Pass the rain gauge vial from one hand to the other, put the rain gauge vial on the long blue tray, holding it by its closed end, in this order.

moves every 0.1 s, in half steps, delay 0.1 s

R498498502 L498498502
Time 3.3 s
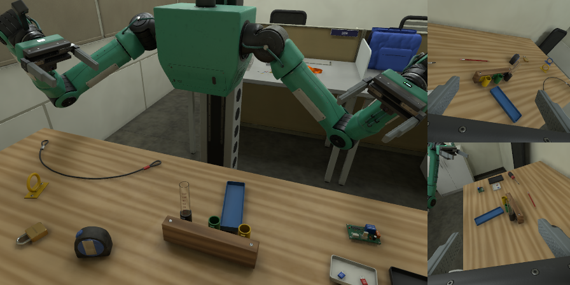C532 R415552405582540458452505412110e351596491 L571563372415535460449469580110e611616454

R506502499502502502500
R516506495504506504460
R533514483507510507460
R552526471513516513473 L500496504
R565534464518522516500
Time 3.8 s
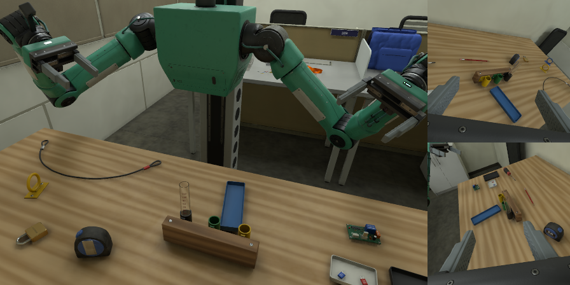C532 R420554401577545456447507415062e352595489 L571563372415535460449469580110e611616454

R569536462518524516500
R571536461518524518500
R571536463520524518500
R571536463520524518500e550476429
R571536461518524518500
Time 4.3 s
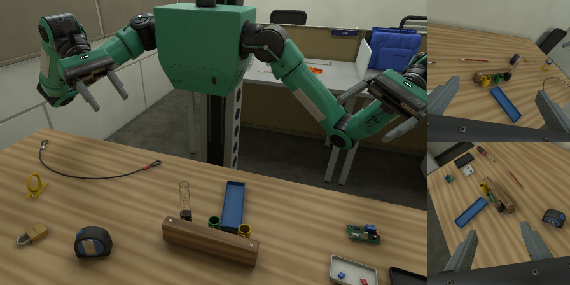C532 R440565390558565451428511431062e358588474 L571563372415535460449469580110e611615454

R571536461518524518500
R571534463520524518500
R571534465520524518500
R571534465518524518500
R569534466518524518500
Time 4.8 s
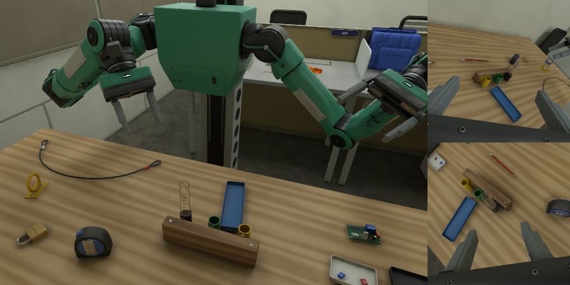C532 R460575379534582454413508451062e376580455 L571563372415535460449469580110e611615454

R569536466518524518500
R565542466518522516500
R559548465515518513500
R540544472509512509500
R517536484
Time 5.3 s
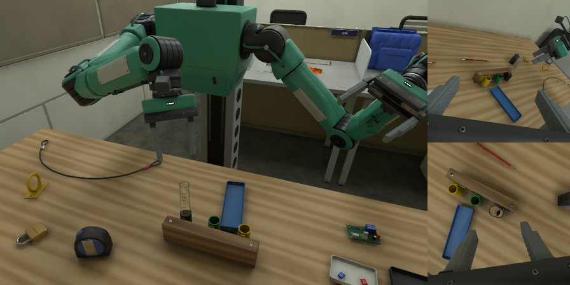C532 R478587369512592464405501470062e400572441 L571563372415535460449469580110e611615454

R501522494e514514499
Re506512501
hold
hold
hold
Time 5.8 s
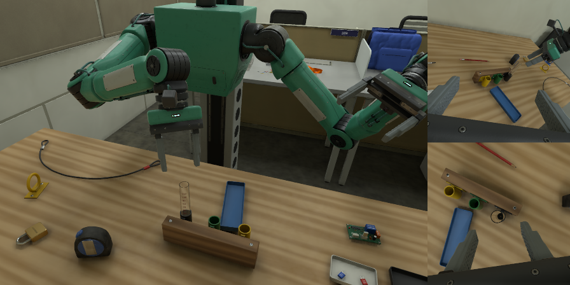C532 R479591367511593464404500471062e404574441 L571563372415535460449469580110e611615454

L498498502
hold
R498496504
hold
R498496504
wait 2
R500506498
R501518494
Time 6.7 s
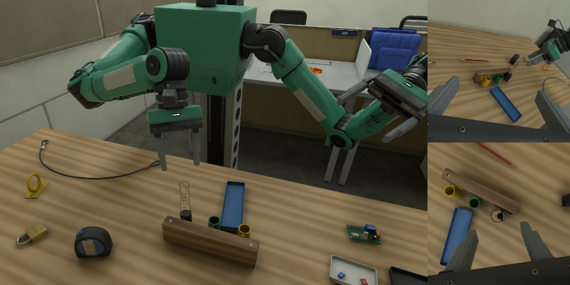C532 R479591367511593464404500471062e403574441 L571563372415535460449469580110e611615454

R505536486500502500500
R506548481
R508552481
R507546483
R503534488
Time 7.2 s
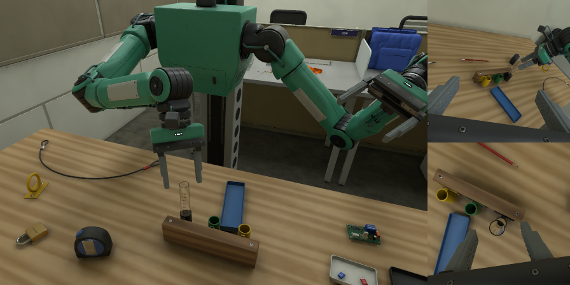C532 R480602362510593464404500472062e406577441 L571563372415535460449469580110e611615454

R499522494
R500510498
hold
hold
R498496504500500500460
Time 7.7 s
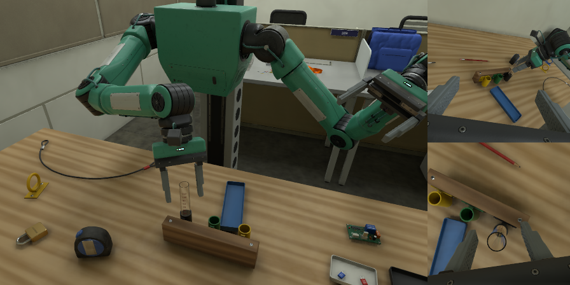C532 R481608360510593464404500472062e408579441 L571563372415535460449469580110e611615454

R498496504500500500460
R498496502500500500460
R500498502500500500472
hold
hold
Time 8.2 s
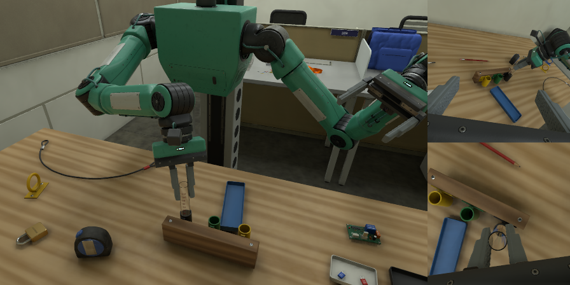C532 R481607360510593464404500472021e408579441 L571563372415535460449469580110e611615454

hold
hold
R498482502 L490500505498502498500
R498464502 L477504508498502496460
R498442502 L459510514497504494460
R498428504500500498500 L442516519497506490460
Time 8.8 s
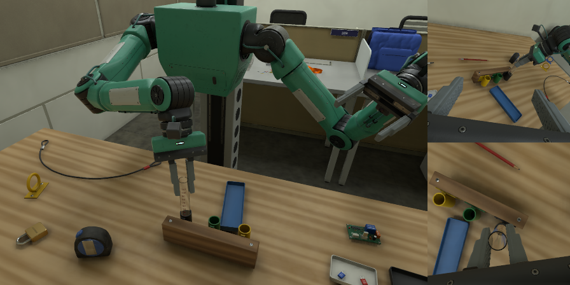C532 R481603360510593464404500472022e408577441 L568564373416536461450471581089e611616454

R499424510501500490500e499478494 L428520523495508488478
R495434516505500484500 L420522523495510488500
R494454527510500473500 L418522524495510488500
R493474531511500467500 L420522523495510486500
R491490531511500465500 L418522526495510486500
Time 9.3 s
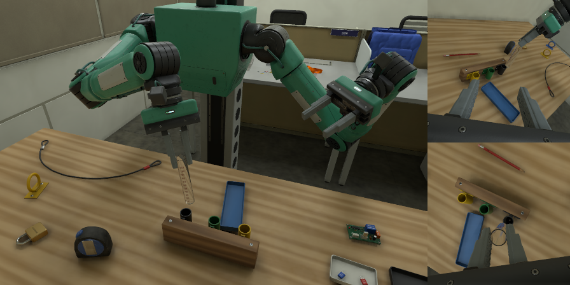C532 R480587364525592468405516472021e405573440 L548571379417544466454480586056e609618455

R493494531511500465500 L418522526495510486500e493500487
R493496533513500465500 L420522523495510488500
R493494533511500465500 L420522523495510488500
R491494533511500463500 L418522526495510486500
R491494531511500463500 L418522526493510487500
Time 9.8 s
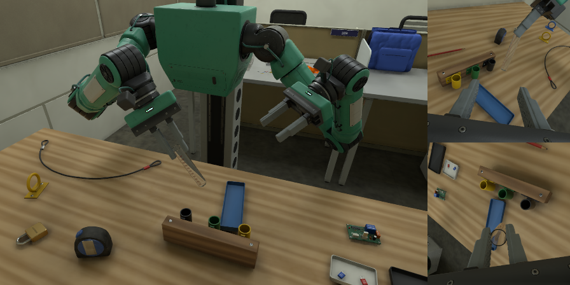C532 R478585372554581477416549476021e397586447 L525578385420553471460489591056e608617451

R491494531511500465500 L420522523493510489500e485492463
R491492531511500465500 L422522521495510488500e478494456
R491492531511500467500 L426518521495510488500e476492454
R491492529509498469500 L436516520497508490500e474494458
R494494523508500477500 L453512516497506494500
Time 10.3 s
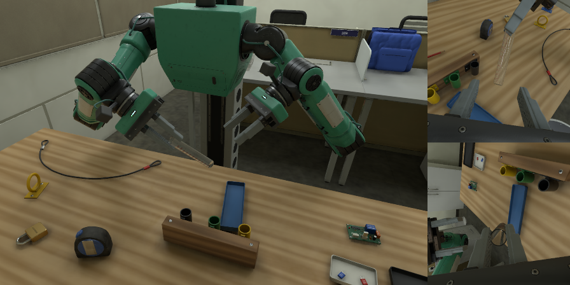C532 R475584380578561485437576482021e394600455 L504584390424561476468498595056e604614441

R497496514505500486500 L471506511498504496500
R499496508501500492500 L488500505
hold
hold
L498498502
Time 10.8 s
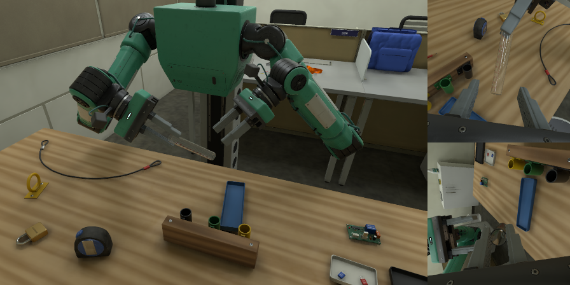C532 R475583382583554487445582485021e394606459 L499586392425562477470500595056e601614436

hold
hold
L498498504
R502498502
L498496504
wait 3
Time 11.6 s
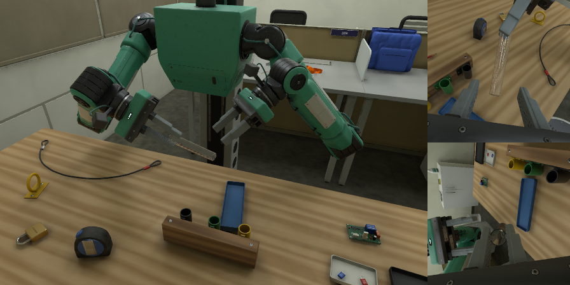C532 R475583382583554487445582485021e394605459 L499586392425562477470500595056e601614436

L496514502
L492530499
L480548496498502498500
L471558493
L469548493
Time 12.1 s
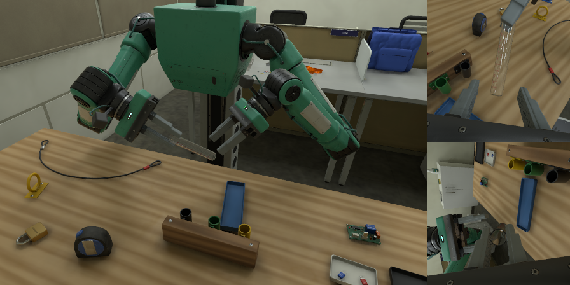C532 R475583382583554487445582485021e394605459 L496594391426563477471501596056e600617439

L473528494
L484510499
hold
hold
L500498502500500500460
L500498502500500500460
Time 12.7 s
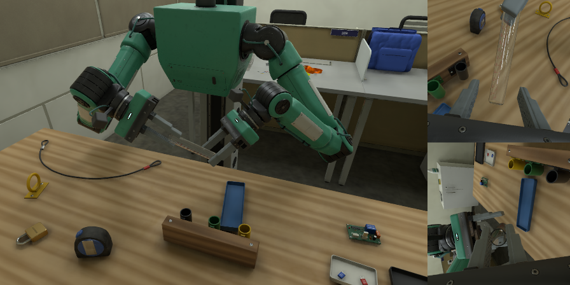C532 R475583382583554487445582485021e394605459 L492600390426563477471501596056e597620440

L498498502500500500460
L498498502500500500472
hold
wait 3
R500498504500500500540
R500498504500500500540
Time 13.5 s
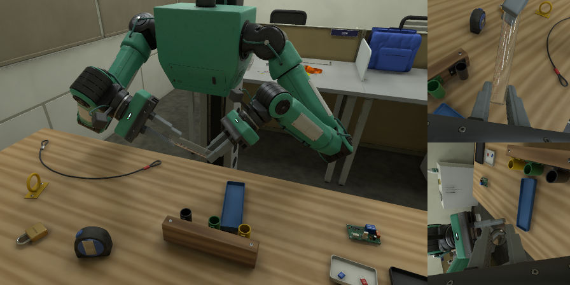C532 R475583382583554487445582485021e394605459 L492600390426563477471501596021e597620440

R500498504500500500540
R498498502
hold
hold
R494494505e504502500
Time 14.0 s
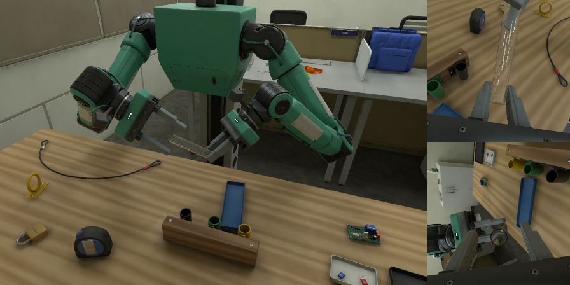C532 R475583382583554487445582485062e394605459 L492600390426563477471501596021e597620440

R484488505
R468478507 L500498502500498498500
R451466509 L504500502502494498500
R437458512 L508504503506486495500
R427452515 L512510505509478491500
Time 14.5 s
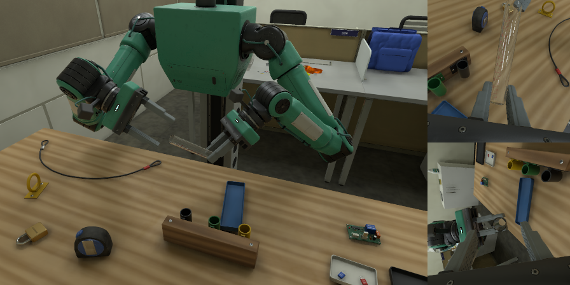C532 R467578383583554487445582485062e391604459 L492600389427564475468500595021e597620440

R425450515 L516512505513472489500
R431454514e470480503 L518514502515470489500e487504493
R445464511 L518514502515468489500
R465476507 L520514504515468487500
R480486506 L521514506513470487500
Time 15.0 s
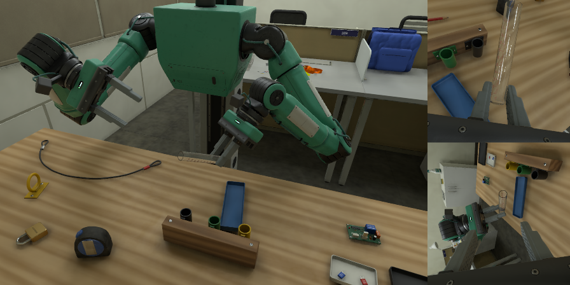C532 R449567386583554487445582485062e381598461 L497605390443575466443493582021e595621439

L521514506513470489500
L521514506515468489500e492492479
R500498502 L519514506515468487500e509470467
L519514506515470487500e521454462
L521514506515470489500e523450462
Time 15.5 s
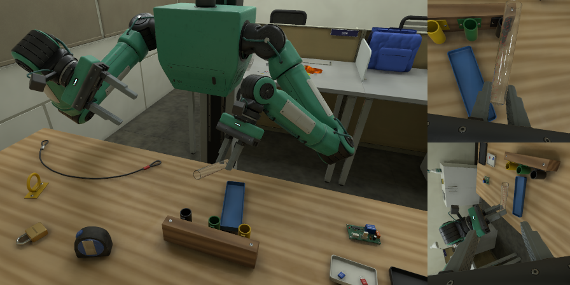C532 R448566386583554487445582485062e380597461 L503609391463585463420492560021e595618434

L521514506513470489500e519452464
L521514508513468489500e513454465
L519516508515468489500e509456465
L519518508515470489500e507458469
L519520508515470489500e504464474
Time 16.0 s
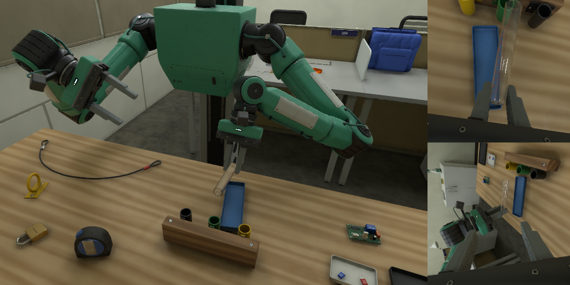C532 R448566386583554487445582485062e380597461 L509614392484593467406495532021e600605425

R498498504 L519526510513472489500e500474480
L515528507509478491500e503478488
L504530504e509478493
L500524502e512482497
Le506492499
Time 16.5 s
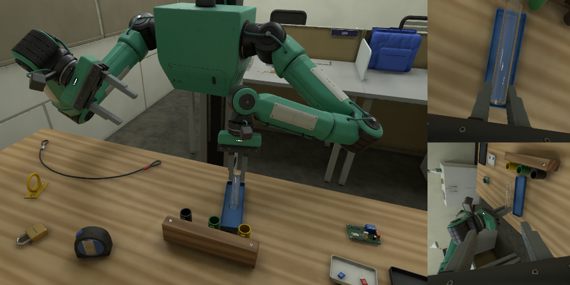C532 R448566386583554487445582485062e380597461 L513622393497596473401500514021e602597420

hold
L498498504
hold
L498504504
L499512506
L499522508
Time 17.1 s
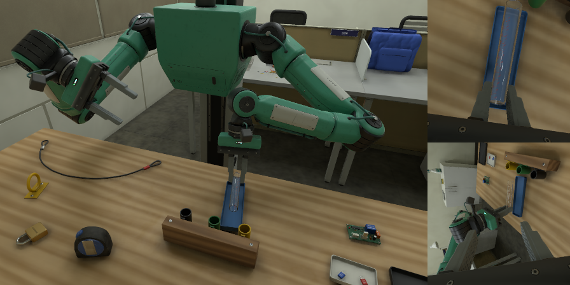C532 R448566386583554487445582485062e380597461 L513623393496596473401500514021e603596421

L497534508
L497536508500502500500
L498528504
L500520502
L500516502
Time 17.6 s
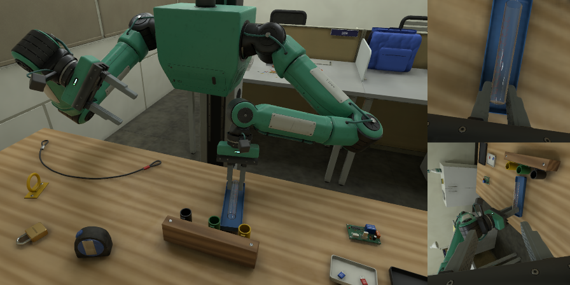C532 R448566386583554487445582485062e380597461 L512632395496596474401500515021e604598423

L500510504
hold
hold
hold
L498498502500500500510
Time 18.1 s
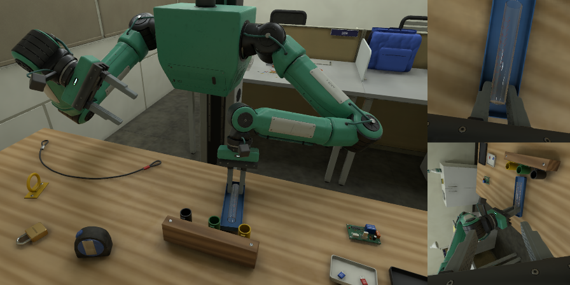C532 R448566386583554487445582485062e380597461 L512634395496596473401500515021e604599424

L498498502500500500504
hold
hold
L500492500
L500476500
L498456502
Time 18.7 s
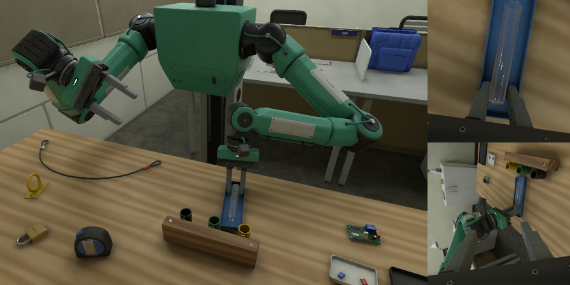C532 R448566386583554487445582485062e380597461 L512634395496596474401500515025e604599424

L498438504
L498422502e489466467
L498406502e494434452
L500414502500500500540e496426456
L500438502500500500540e499440470
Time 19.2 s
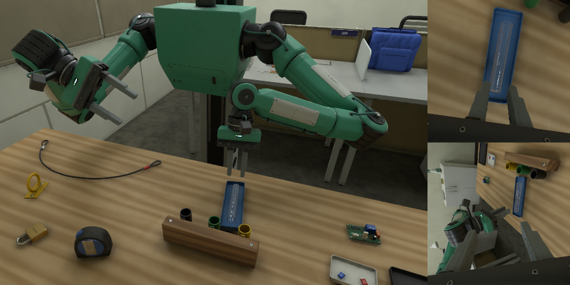C532 R448566386583554487445582485062e380597461 L512616395496596473401500515025e603590417

L498466504500500500539e498462482
L498486502
hold
L500498502
hold
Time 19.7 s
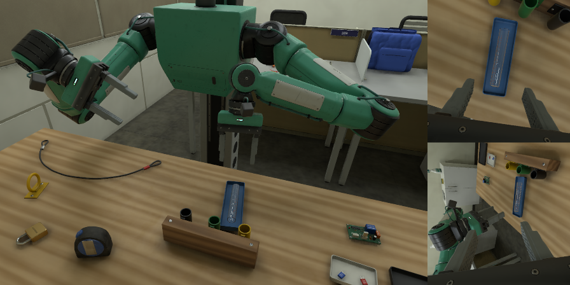C532 R448566386583554487445582485062e380597461 L512607395496596473401500515070e603581412

hold
hold
hold
hold
hold
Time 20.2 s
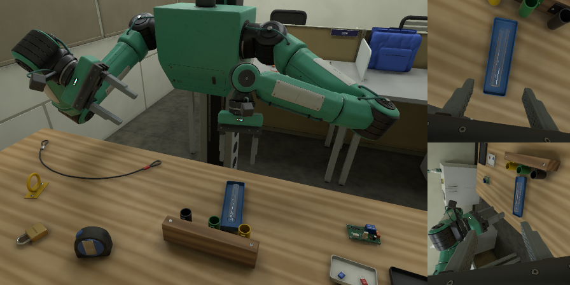C532 R448566386583554487445582485062e380597461 L512607395496596473401500515070e603581413

hold
hold
hold
hold
hold
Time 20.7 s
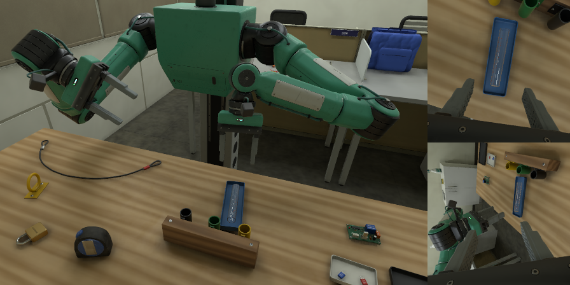C532 R448566386583554487445582485062e380597461 L512607395496596473401500515070e603581413

done
